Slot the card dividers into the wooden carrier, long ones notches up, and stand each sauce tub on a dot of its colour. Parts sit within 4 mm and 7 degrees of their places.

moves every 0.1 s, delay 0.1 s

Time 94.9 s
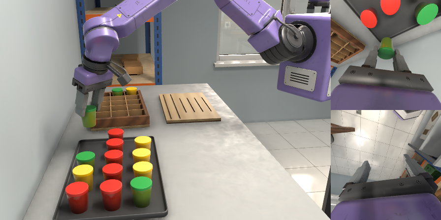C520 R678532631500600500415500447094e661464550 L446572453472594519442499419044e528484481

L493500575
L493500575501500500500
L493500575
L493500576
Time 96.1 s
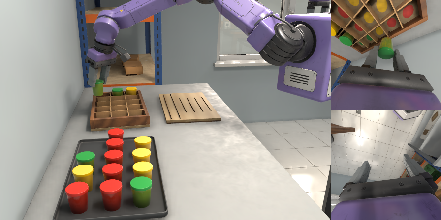C520 R678532631500600500415500447094e661464550 L438571525472594519442500418044e532491514

L493501573
L493502568
L495506559
L496510546
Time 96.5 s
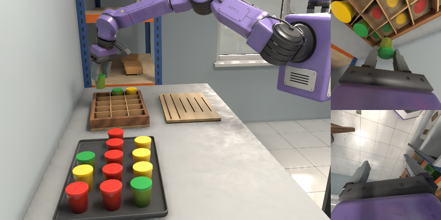C520 R678532631500600500415500447094e661464550 L436571545473594519442500418044e531500520

L498512530
L498513516
hold
hold
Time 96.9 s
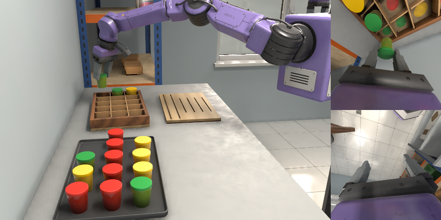C520 R678532631500600500415500447094e661464550 L435575559473594519442500418044e529508523

L500502500
hold
hold
hold
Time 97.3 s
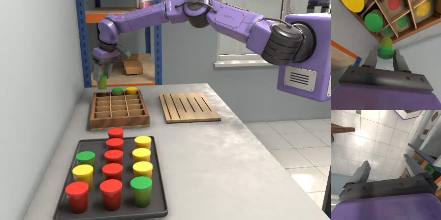C520 R678532631500600500415500447094e661464550 L435576560472594520442500418044e528509523

L501508499500499500500
L502518499e502507506
L502529499
L501535500
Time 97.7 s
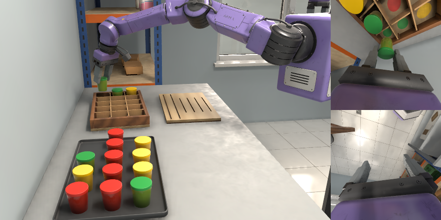C520 R679532631500600500415500447094e661464550 L435579560472594519443500418044e528510523

L500534500
L500528500
L500519500
L501511500500500500512
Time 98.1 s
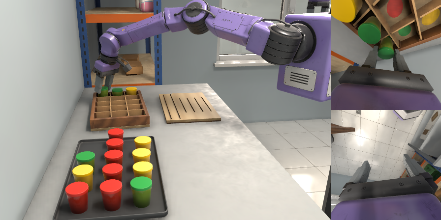C520 R678532631500600500415500447094e661464550 L435588560472594519443500418044e528515524

hold
hold
L500501500
hold
hold
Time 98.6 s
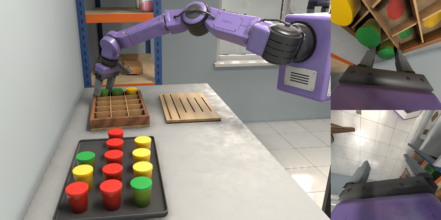C520 R679532631500600500415500447094e661464550 L435591560472594519443500418056e527516525

hold
L500488499
L501477497
L504466485499500499500
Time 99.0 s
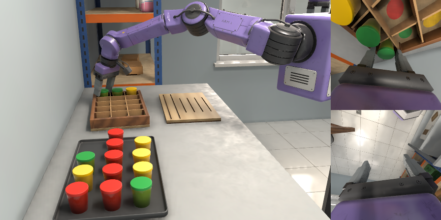C520 R678532631500600500415500447094e661464550 L435590560472594519443500418056e527516524

L509463470498500497500
L514470452497500496500e512460493
L517481439497500495500e512461490
L519492432496500495500
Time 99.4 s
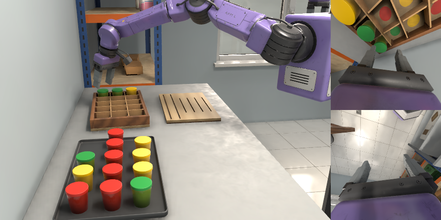C520 R679532631500600500415500447094e661464550 L437581553474595518443500418056e530506523

L520497428496500494500
L521500427495500494500
L521500426495500493500
L522501426495500493500e501480481
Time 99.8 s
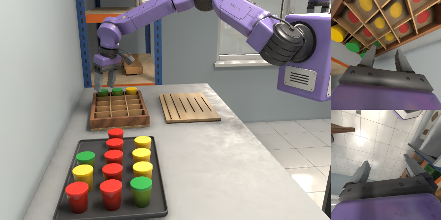C520 R678532631500600500415500447094e661464550 L444579529480597514443500418056e533496519

L521501426496500493500e500483480
L521501426496500494500e499485480
L521501426496500494500e497487479
L521500427495500494500
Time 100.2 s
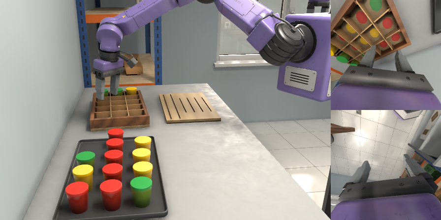C520 R678532631500600500415500447094e661464550 L450579507486599510442500418056e533490512

L521500427495500493500
L521500427495500494500
L521501428496500494500
L520502430496500494500e493497477
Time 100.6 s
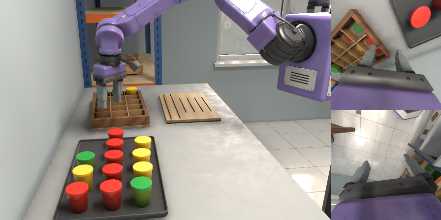C520 R679532631500600500415500447094e661464550 L456579484493600505442500418056e532486505

L519503435496500495500e492500479
L516506445496500495500e491504483
L513510456497500496500e491506486
L508513472e492507491
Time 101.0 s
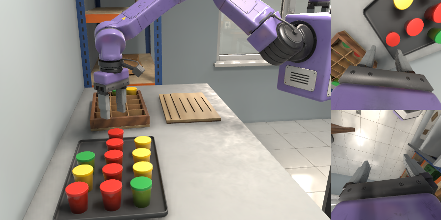C520 R679532631500600500415500447094e661464550 L462580465498600502442500418056e529485498

L505513484498500498500e493507495
L502510494
hold
hold
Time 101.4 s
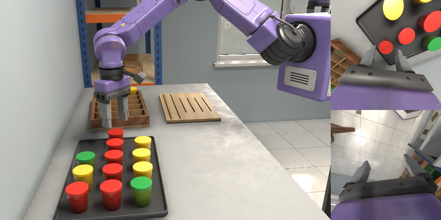C520 R678532631500600500415500447094e661464550 L463584459500600500442500418056e527488495

hold
hold
L500508500
L500516501501500501500
L500523501
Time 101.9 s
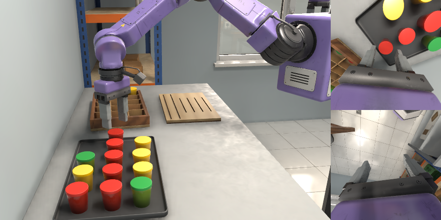C520 R679532631500600500415500447094e661464550 L463584459500600499442500418056e527488495

L500525500
L500521500
L500515500
L500508500
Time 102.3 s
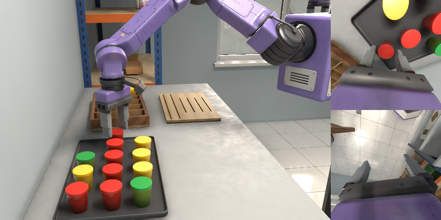C520 R678532631500600500415500447094e661464550 L463591459500600500442500418056e524491494

hold
hold
L500500500500500500486
hold
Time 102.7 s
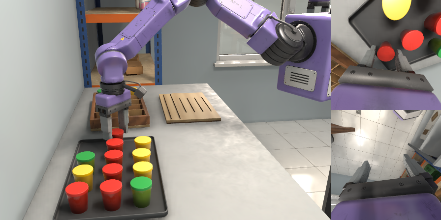C520 R678532631500600500415500447094e661464550 L463593459500600500442500418056e524491494

hold
hold
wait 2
L500487500
L500473501
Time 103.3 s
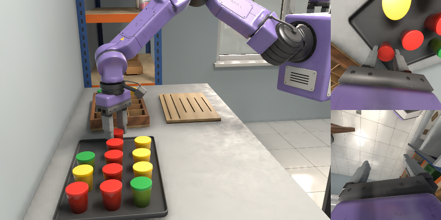C520 R678532631500600500415500447094e661464550 L463593459500600500442500418044e524492494

L500453503e516481508
L501442509
L502446527
L503458547
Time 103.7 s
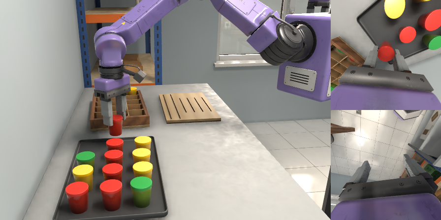C520 R678532631500600500415500447094e661464550 L463580461499600500442500418044e527487495

L503475564
L503488574e522496537
L504495577e520501538
L504499579
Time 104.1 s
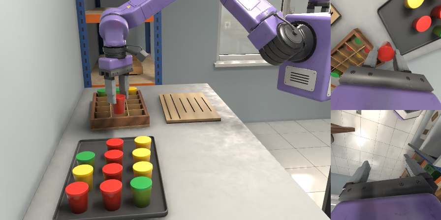C520 R678532631500600500415500447094e661464550 L464572479499600500442500418044e535482504

L504500579
L504500579
L504500579
L504500579e513511528
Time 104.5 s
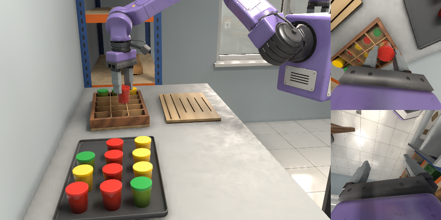C520 R678532631500600500415500447094e661464550 L465572504500600500442500418044e541483515

L504500579e512514527
L505500579e509516526
L505501577e507517522
L504502573e503518520
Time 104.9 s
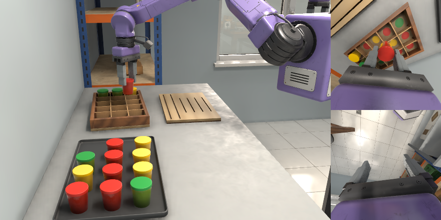C520 R678532631500600500415500447094e661464550 L466572528500600500442500418044e545487523

L503506563
L503509551
L502513533
L501513518
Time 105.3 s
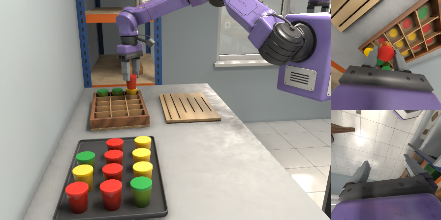C520 R679532631500600500415500447094e661464550 L467573545500600500442500418044e545493529

L500510507
hold
hold
hold
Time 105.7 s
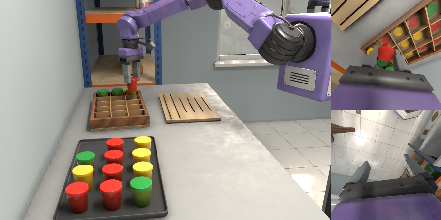C520 R678532631500600500415500447094e661464550 L467577550500600500442500418044e545495530

hold
L500509500
L500519500
L500530500
L500535500
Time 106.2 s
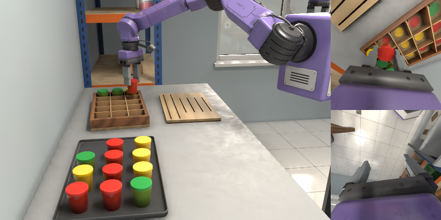C520 R679532631500600500415500447094e661464550 L467579550500600500442500418044e544496530

L500534500
L500529500e495517506
L500520500
L500512500500500500512
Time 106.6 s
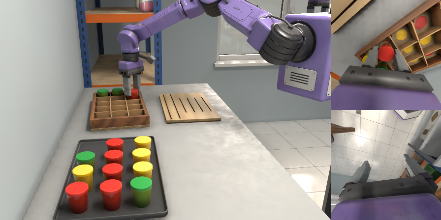C520 R678532631500600500415500447094e661464550 L467590550500600500442500418044e542501532

hold
hold
hold
hold
hold
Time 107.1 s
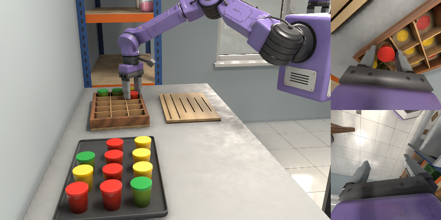C520 R678532631500600500415500447094e661464550 L467592550500600500442500418056e542503533

L500488500
L500475497
L498463486
L497459470500500501500
L494466452501500501500
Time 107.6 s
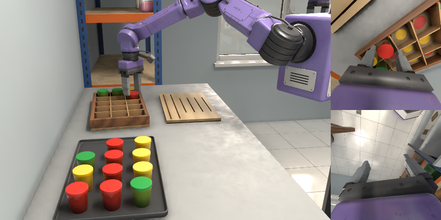C520 R678532631500600500415500447094e661464550 L467587549500600500442500418056e543500532

L492475438501500502500e501474481
L491485430502500502500e497478479
L490490426
L490493425501500502500
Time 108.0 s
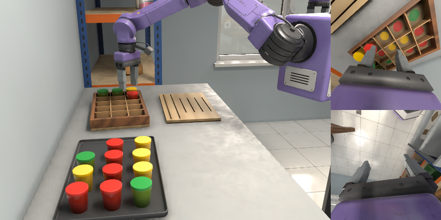C520 R679532631500600500415500447094e661464550 L465578533498600501442500418056e543491526

L490495425501500502500
L491496425501500503500
L491497425e485490470
L490498425501500503500e484493469
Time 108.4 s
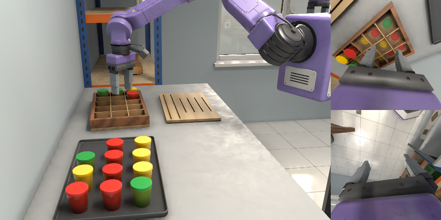C520 R679532631500600500415500447094e661464550 L461576510496600503442500418056e540486517

L490499424501500502500e482496467
L490500425502500503500e481498464
L490501425
L491501425501500503500
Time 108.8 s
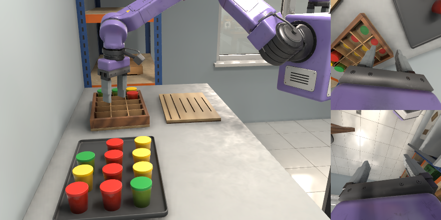C520 R679532631500600500415500447094e661464550 L458575487493600505442500418056e534484507

L491502425501500503500
L491503424
L490504425502500502500
L490505425502500502500e482515453
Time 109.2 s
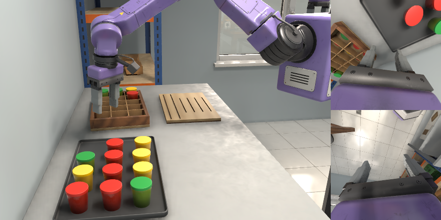C520 R679532631500600500415500447094e661464550 L455576464491599507442500419056e529485493

L490506425501500503500
L491507428501500503500
L492509432
L493512442501500502500
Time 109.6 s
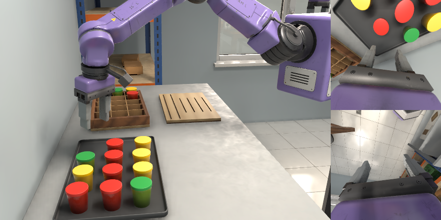C520 R678532631500600500415500447094e661464550 L452577441488599509442501419056e523490478

L494515454
L496516471
L498514485500499501500
L499510494
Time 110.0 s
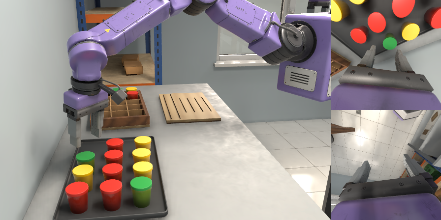C520 R678531631500600500415500447094e661464550 L450581425487599510442501419056e520497466

hold
hold
hold
hold
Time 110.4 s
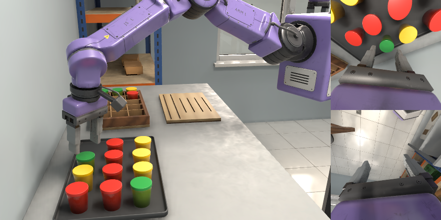C520 R679532631500600500415500447094e661464550 L450584424486599510442500418056e520499465

L499508500500501501500
L498516500
L498522499
L499524499
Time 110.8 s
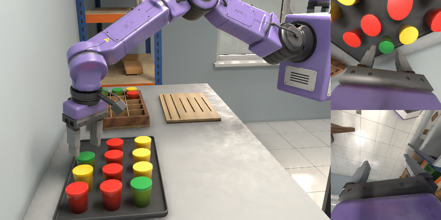C520 R679532631500600500415500447094e661464550 L449587424486598510442500419056e519499464

L500520499
L500515500
hold
hold
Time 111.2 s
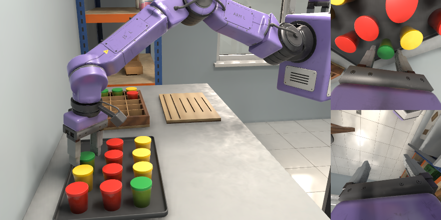C520 R678532631500600500415500447094e661464550 L449593423486598510442500419056e518503463

hold
L500501500500500500486
hold
hold
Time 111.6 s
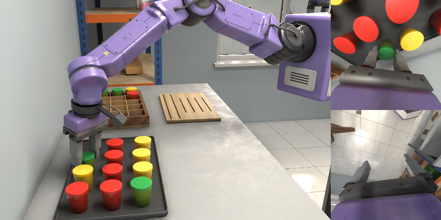C520 R678532631500600500415500447094e661464550 L449593423486598510442500419044e518503463

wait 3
L501488500
L500474501
L500454502e507480511
L500442507
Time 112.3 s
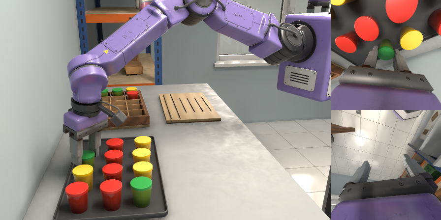C520 R678532631500600500415500447094e661464550 L449591423486598510442500419044e518502463

L498445524
L496457544
L494474561
L493487571
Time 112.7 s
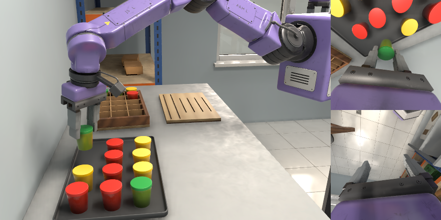C520 R679532631500600500415500447094e661464550 L449575429485598510442500419044e521494469

L493494575
L493498576500500500500e507491545
L494499577e507495545
L493500577
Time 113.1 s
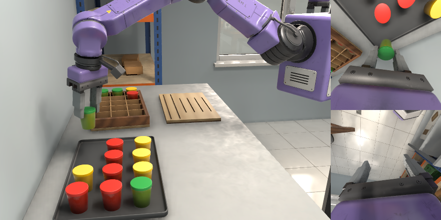C520 R678532631500600500415500447094e661464550 L446572451486598510442499419044e524488482

L494500577
L493500577
L493500577
L493500577e506507535
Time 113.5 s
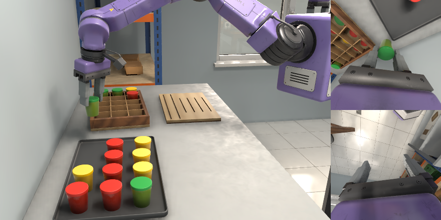C520 R678532631500600500415500447094e661464550 L444572474485598509442499419044e527488495

L493500577e506510535
L493500577e505513533
L493500577e504515530
L493500576e502517527
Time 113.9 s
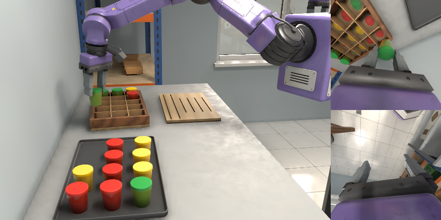C520 R678532631500600500415500447094e661464550 L442571495485598509442499419044e528491506

L494500576e501519525
L493500576e499523523
L494501574
L494502570
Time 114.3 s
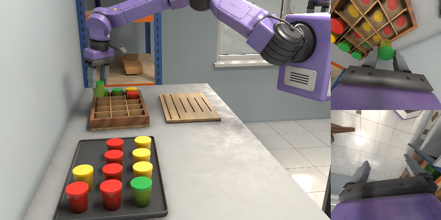C520 R678532631500600500415500447094e661464550 L440572521486599509442499419044e529496514

L495506560
L496509548
L497512531
L498513517
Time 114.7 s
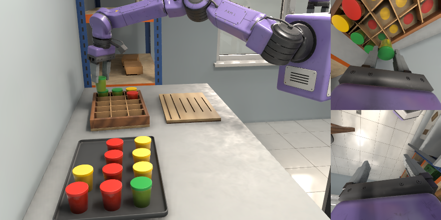C520 R678532631500600500415500447094e661464550 L438573541486599509442499419044e527505518

hold
L500505502
hold
hold
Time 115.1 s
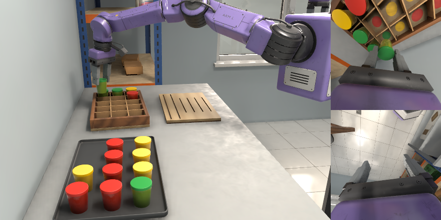C520 R678532631500600500415500447094e661464550 L437576545486598510442499419044e526509519

hold
hold
L501509500500499500500
L502519500
L502530500500499499500
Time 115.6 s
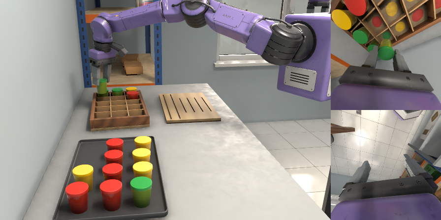C520 R678532631500600500415500447094e661464550 L437577545485598510442500419044e526509519

L501535500
L500534499
L500529499
L500519499
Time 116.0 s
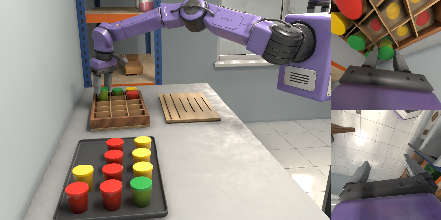C520 R678532631500600500415500447094e661464550 L438587545486599510443500418044e525513520

L501511500500500500512
L500505500
hold
hold
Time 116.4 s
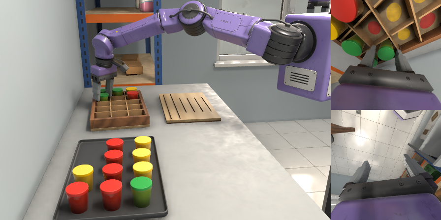C520 R678532631500600500415500447094e661464550 L438592545486599510443500418056e524516520

hold
hold
L501488500
L501476497e506487502
